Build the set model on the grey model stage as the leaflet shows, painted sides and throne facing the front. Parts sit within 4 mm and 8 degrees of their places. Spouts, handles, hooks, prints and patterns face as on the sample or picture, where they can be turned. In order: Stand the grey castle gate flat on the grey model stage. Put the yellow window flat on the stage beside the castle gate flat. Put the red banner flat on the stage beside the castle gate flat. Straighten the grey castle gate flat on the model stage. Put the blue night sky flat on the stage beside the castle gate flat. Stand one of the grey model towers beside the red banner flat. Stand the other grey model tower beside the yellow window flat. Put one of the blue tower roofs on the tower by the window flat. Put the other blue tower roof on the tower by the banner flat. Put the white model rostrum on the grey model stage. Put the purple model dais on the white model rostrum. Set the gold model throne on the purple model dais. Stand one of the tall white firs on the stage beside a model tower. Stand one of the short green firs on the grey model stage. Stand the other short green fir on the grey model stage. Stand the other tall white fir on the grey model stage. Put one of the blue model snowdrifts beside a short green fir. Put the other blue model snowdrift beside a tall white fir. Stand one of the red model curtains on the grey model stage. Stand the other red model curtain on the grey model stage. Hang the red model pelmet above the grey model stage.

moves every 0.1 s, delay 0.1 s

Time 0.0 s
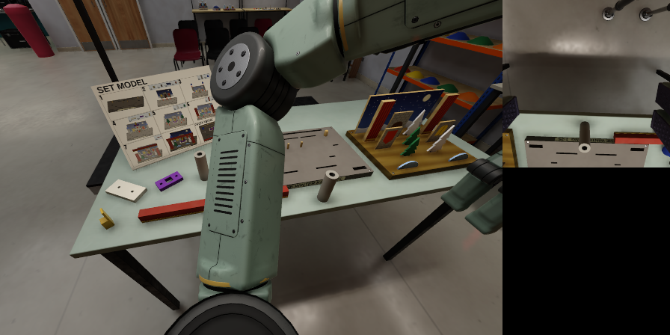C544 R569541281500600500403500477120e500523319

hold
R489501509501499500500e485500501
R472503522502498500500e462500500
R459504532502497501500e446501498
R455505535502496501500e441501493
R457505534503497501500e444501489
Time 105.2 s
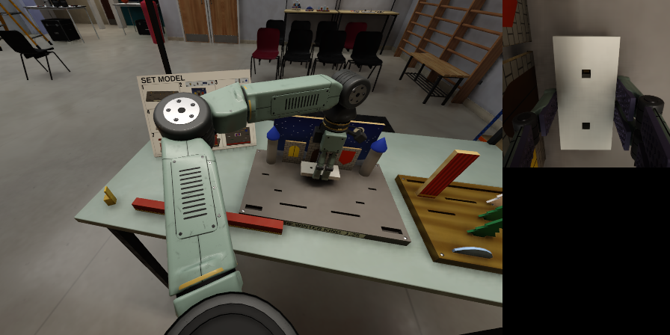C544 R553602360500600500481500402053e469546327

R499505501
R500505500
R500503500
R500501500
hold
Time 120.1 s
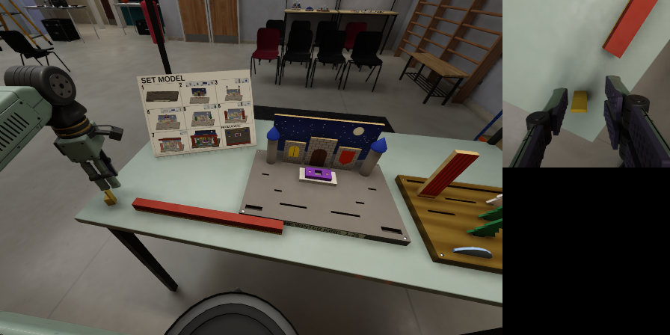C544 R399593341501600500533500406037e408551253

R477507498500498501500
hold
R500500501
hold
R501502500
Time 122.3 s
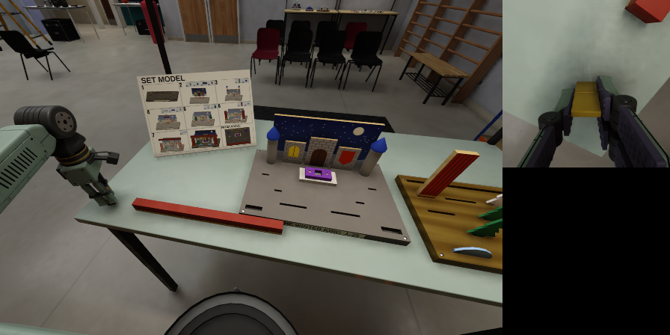C544 R391612340500600500534500406021e406561251

hold
hold
hold
hold
R511486501500497500500
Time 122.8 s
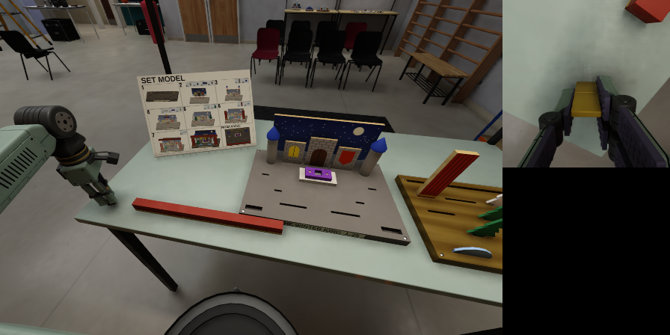C544 R391612340500600500534500406020e406561252

R524472503500494500500
R539469505500492500500
R548477506500491500500
R554486507500490500500
R556491507500490499500
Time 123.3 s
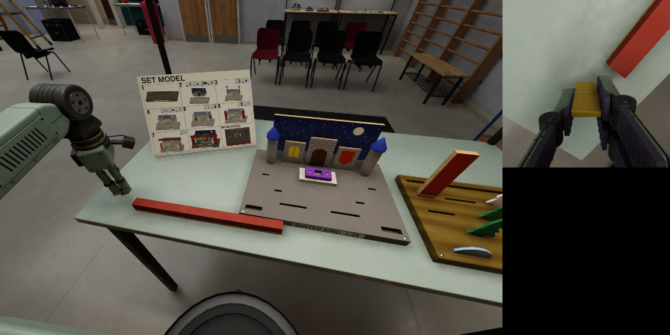C544 R408601342499600500545501411020e407554252

R556494507500490499500
R556496507500490499500
R556497507500491499500
R557498508500491499500
R557497508500490499500
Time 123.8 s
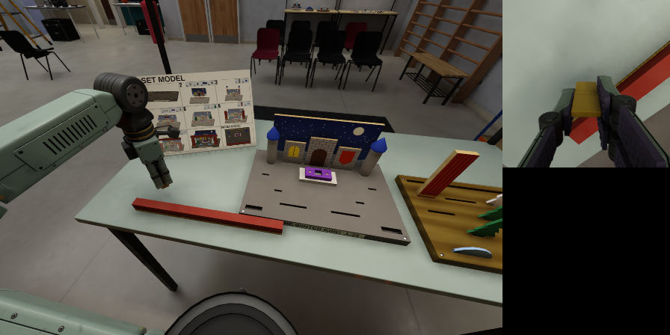C544 R437598346499600500560500420020e410548259

R557497507500490499500
R555497507500490500500e509495529
R556497507500490500500e509502534
R556497507500490499500e513499535
R557497507500490499500e517494535
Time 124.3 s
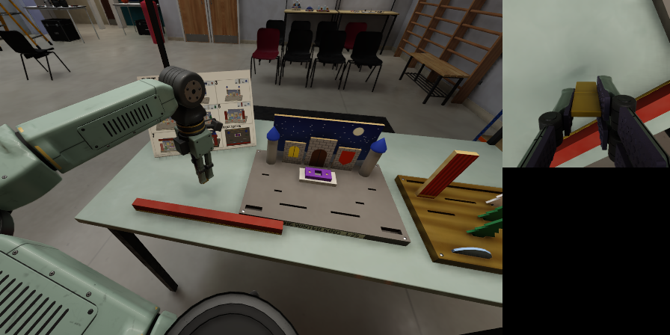C544 R466597349499600500573501432020e415544274

R556497507500490500500e518502539
R555497507500490500500e520503540
R555498507500490499500
R556496508501490499500e528497538
R556497507501490499500e530504539
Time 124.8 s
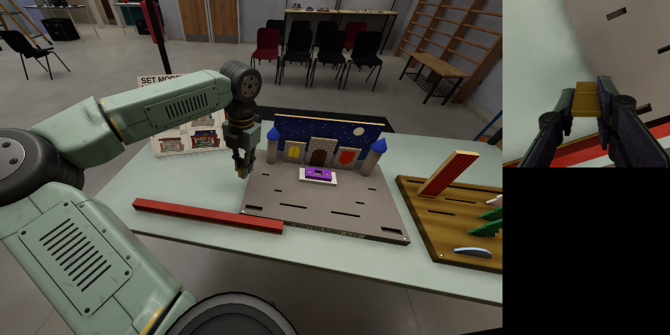C544 R496595353500600500585500447020e425543293

R555497507500491500500e533501537
R557497507500490500500
R556496507501490500500e539498533
R555498507501490499500e539507533
R556498507500490499500e543505530
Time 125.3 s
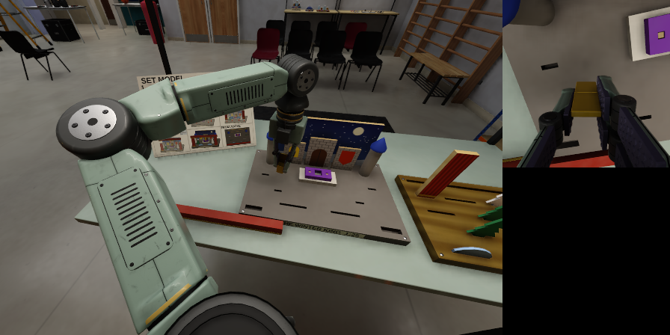C544 R525593357499600500593501462020e444542312

R556498507500490499500
R554498506501491500500
R543508506501492500500
R531517504501493499500
R515515503500495499500
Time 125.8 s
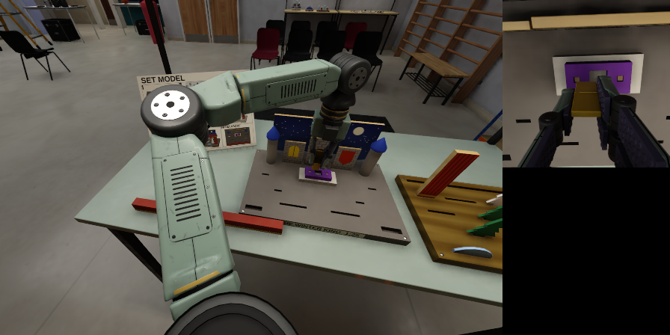C544 R551595360499600500598501478020e467542325

R505505501
hold
hold
R499503500
R499505500
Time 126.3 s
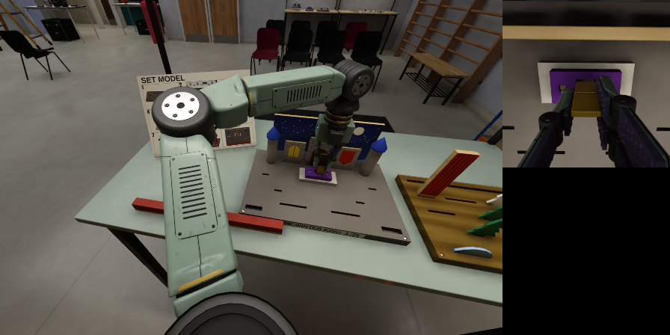C544 R553597360500600500598500481020e470543326

R500505500
R500505500
R500505499
R500505499
R500503500
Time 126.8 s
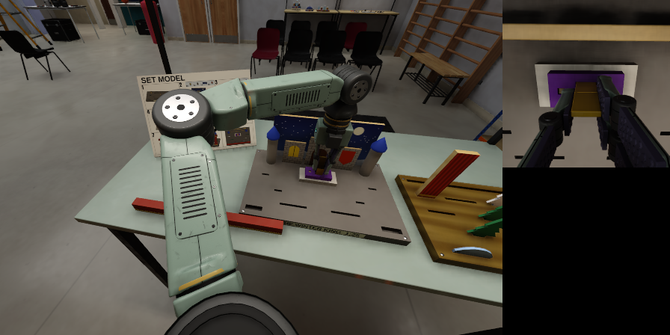C544 R553600360500600500598500481020e470544327

hold
hold
hold
R500504500
R500507500
R500506500
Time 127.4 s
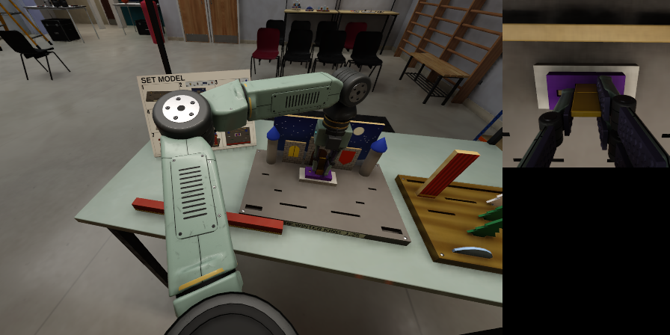C544 R553602360500600500598500481020e469545327

R500502500
hold
hold
R500501500500500500510
R500500500500500500509
hold
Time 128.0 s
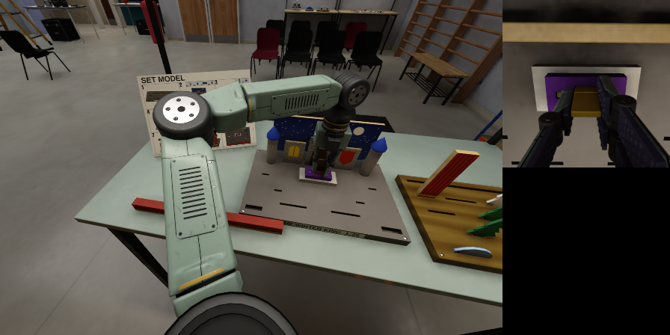C544 R553603360500600500598500481022e469545327

hold
hold
hold
R500478500
R500456500500501500500
R502443499500504500500
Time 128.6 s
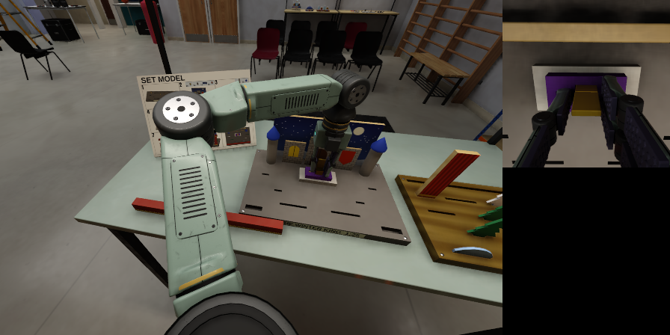C544 R553600360500600500598500481029e469544326

R504449498500507500492
R508460498500512500500
R512470497500517500500
R516478495500520501500
R517481495500521501500
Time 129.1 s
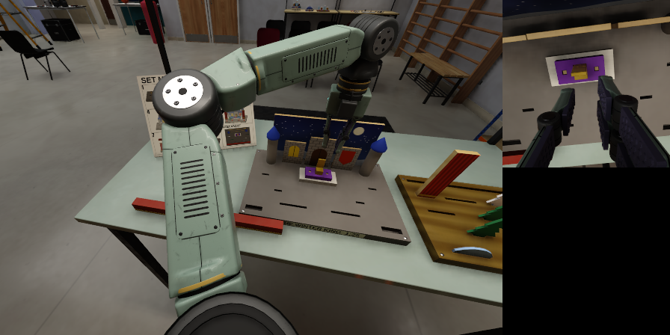C544 R556576359500600500594500465021e475535324

R518482495500521500500
R517482495500520500500
R517482495500520500500
R516482496500520500500
R517481496500521500500
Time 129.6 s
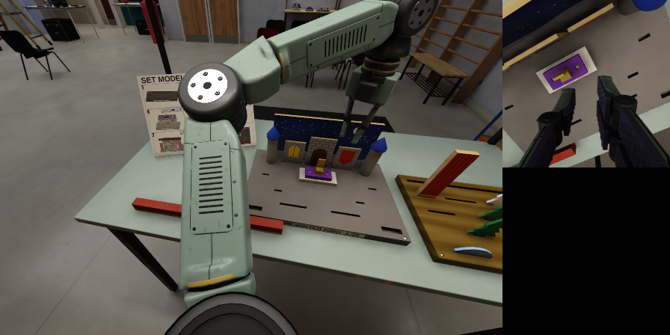C544 R565567356500600500575500434021e485533325

R516483496500519500500
R510490497500512500500
R504496499
hold
hold
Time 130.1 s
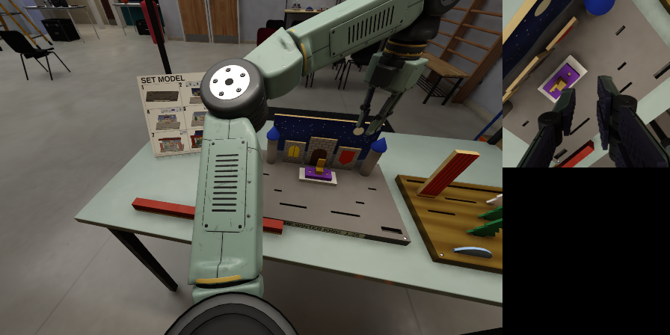C544 R571560355500600500555500417021e493532325

hold
B499497500
B497493500
B494487500
B492482500
B489478500
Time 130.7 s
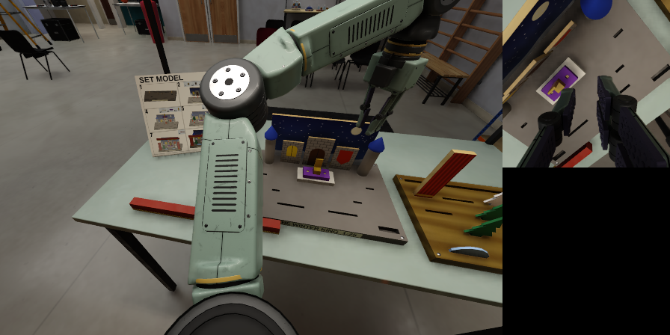C544 R571560355500600500555500417021e493532325

B487474500
B485469500
B484466500
B483462500
B481460500
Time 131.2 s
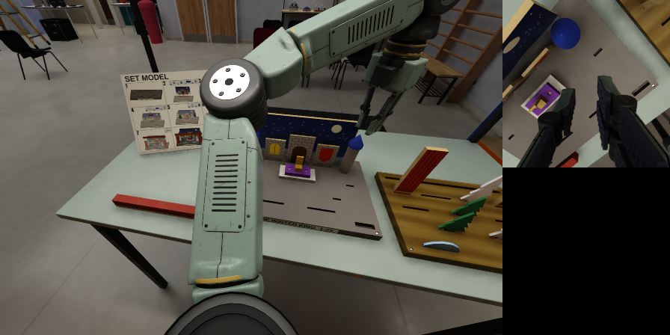C544 R571560355500600500555500417021e493532325

B480457500
B479456500
B479456499
B479455500
B479454500
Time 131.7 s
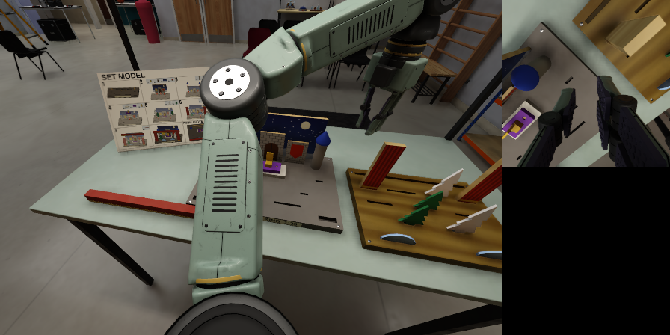C544 R571560355500600500555500417021e493532325

B479455500
B479457499
B480459500
B482461500
B484465500
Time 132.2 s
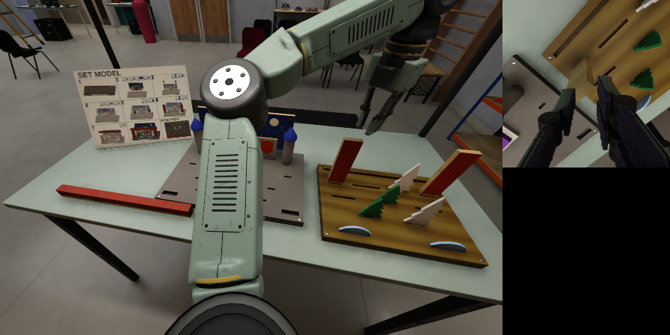C544 R571560355500600500555500417021e493532325

B485468500
B487473500
B489477500
B492482500
B494487500
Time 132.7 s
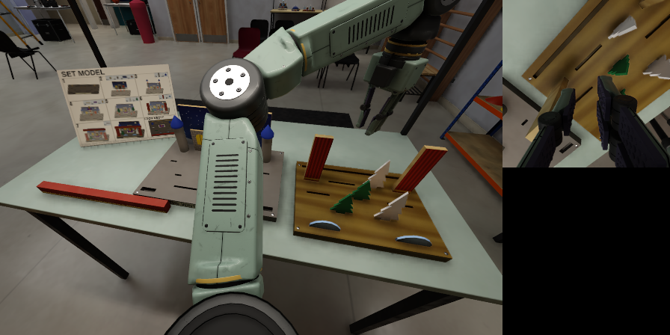C544 R571560355500600500555500417021e493532325

B496492500
hold
hold
hold
hold
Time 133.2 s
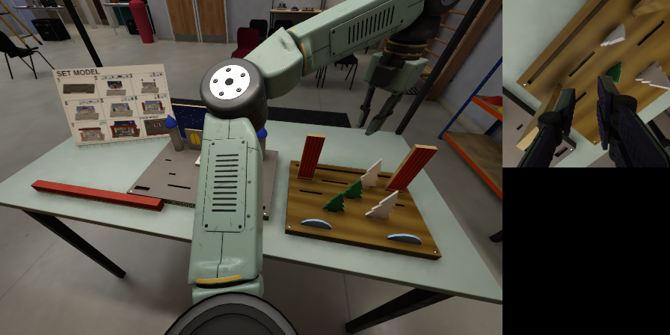C544 R571560355500600500555500417021e493532325

hold
R510509498501507498500
R519517496502515496500
R524522495502519496500
R524521495502519496500
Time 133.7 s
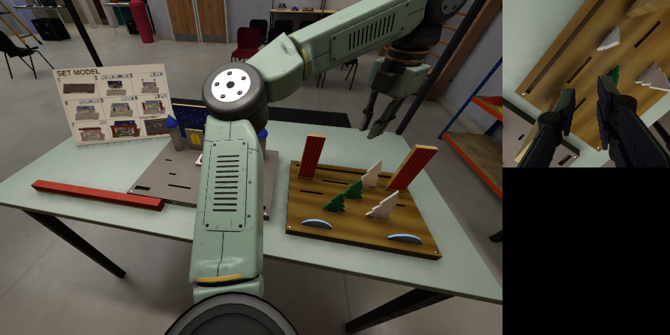C544 R575563354502600501547500412021e494534326

R524522495502519495500
R523522495502519494500
R520523495501519494500
R516524496500519495500
R510527498500519495500
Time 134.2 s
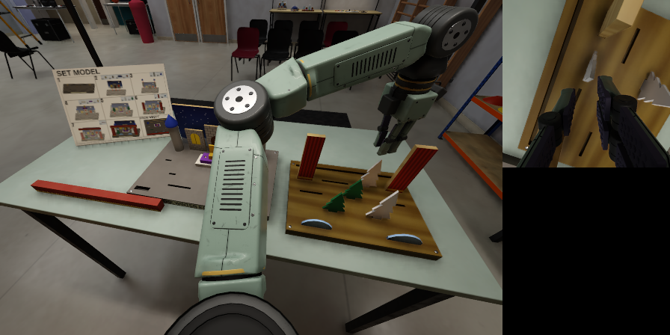C544 R587575351511599502515500401021e496542330

R505530499500518495500
R502532500500517495500
R501532499499515495500
R500521500500509497500
hold
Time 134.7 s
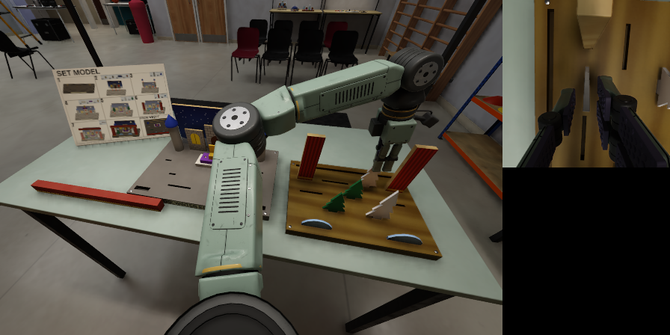C544 R590590351519598497483500401021e493554334

R500500500500500500500
hold
R500500500
hold
R499499499
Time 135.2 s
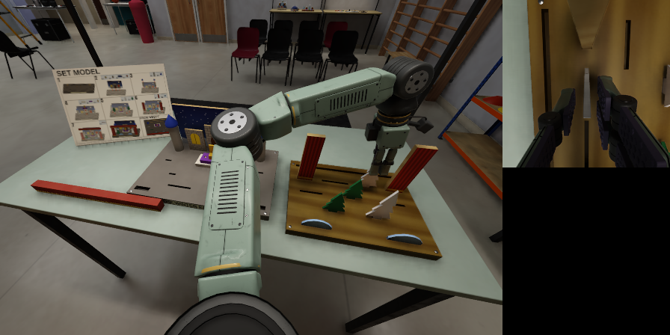C544 R590592351520598496480500402021e492556334

hold
hold
hold
R500500500500500500479
hold
hold
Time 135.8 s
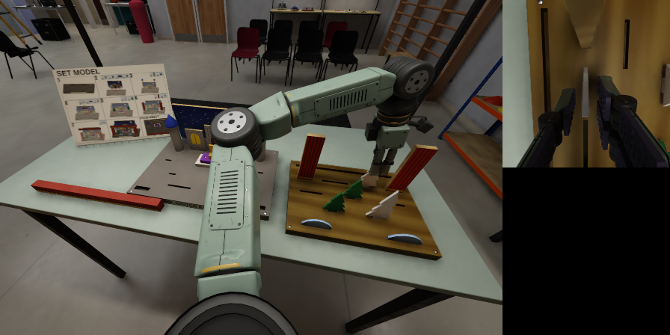C544 R589592351520598496480500402021e492556334

hold
hold
hold
hold
hold
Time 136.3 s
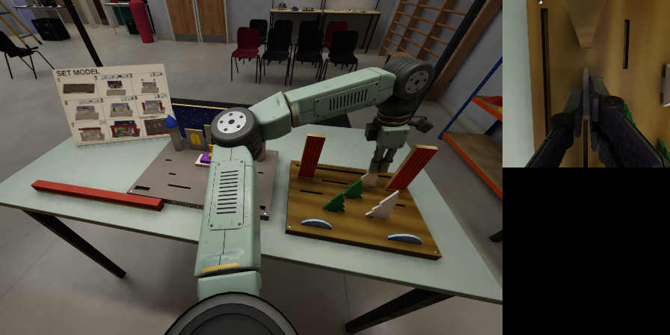C544 R589592351520598496480500402005e492556334

hold
hold
R500490500
R498479500
R488469499
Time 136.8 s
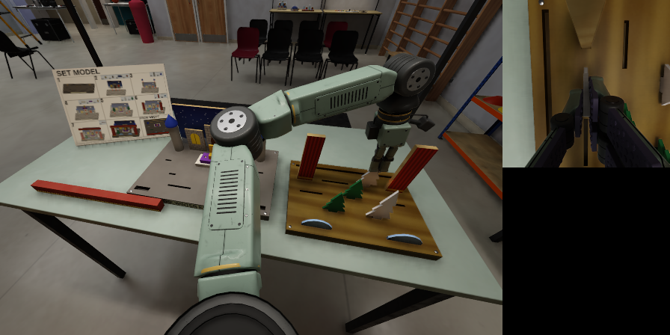C544 R589590351520598496481500402005e492555334

R475466498
R460469497
R451474496
R448479497
R448480498
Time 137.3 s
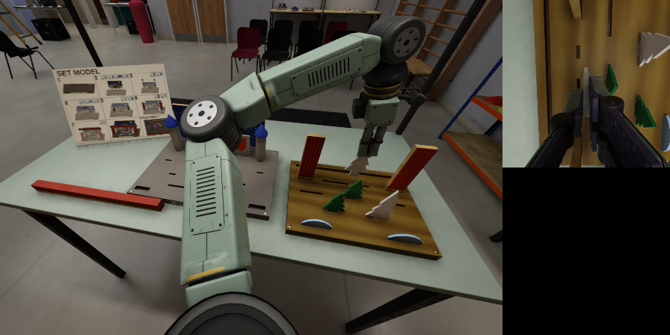C544 R572575349521598497481501402005e480549331

R447480499
R447482500
R446488501e458494480
R444496502e455497477
R443502503e457502477
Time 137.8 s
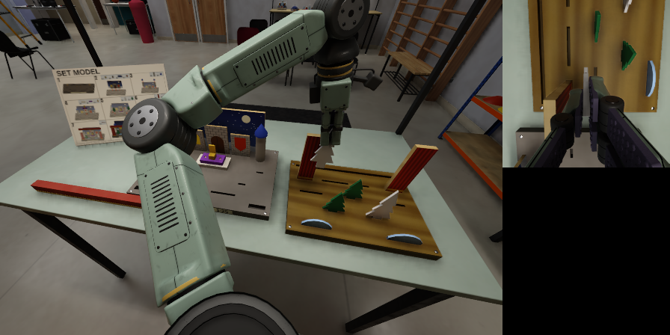C544 R544566349521598497481501402005e459547323

R444506504e458500473
R443508506e460501471
R443507507e464504472
R445507508e468501471
R445507509e471501471
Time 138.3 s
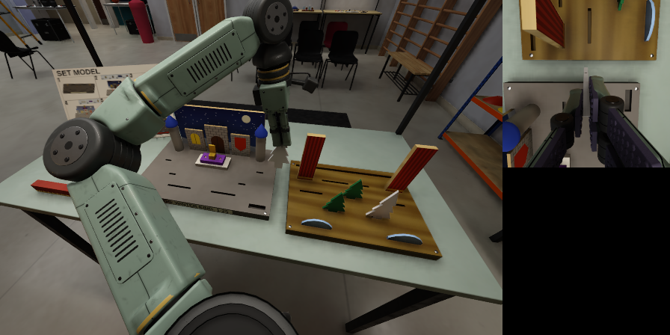C544 R515569352521598496480500402005e437548310

R446507510e475499471
R445507512e479497472
R445507513e482500476
R445507513e485504481
R445507515e489497481
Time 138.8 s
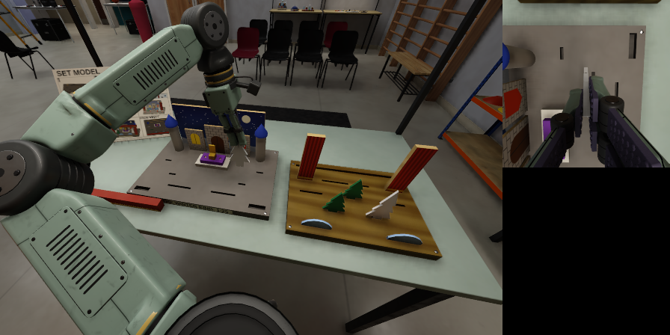C544 R487573358521598496480500402005e424548295

R446507516e492496484
R448506517e494501491
R447507518e496504496
R448507520e500495497
R447507521e503493501
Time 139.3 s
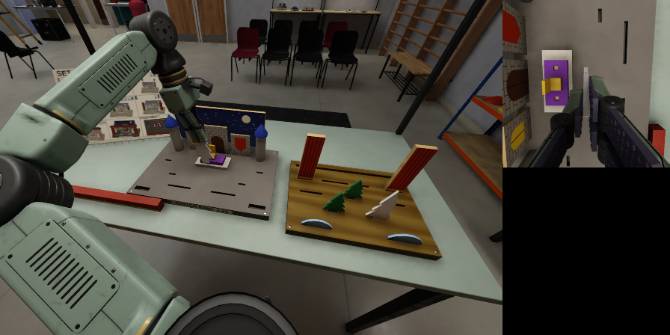C544 R459576366521598496480500402005e420549289

R449506521
R450507522
R450507524
R453508524
R462516521
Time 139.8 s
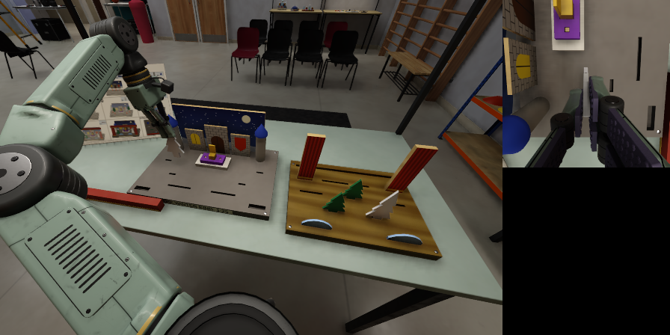C544 R433580378521598495480500402005e423549293

R474523515
R487518508
R496507503
R501500501
hold
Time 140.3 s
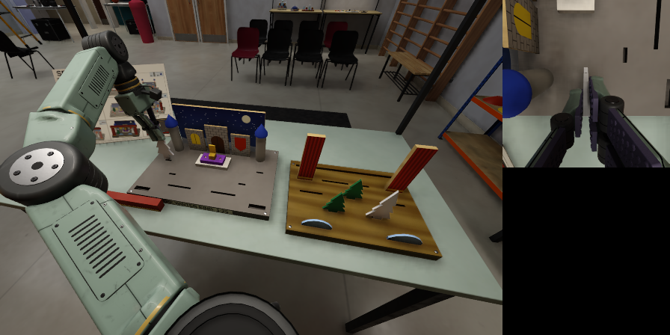C544 R423587383520598496480500402005e426552300

hold
hold
R501502500
R501504500
R500506500
R500505500
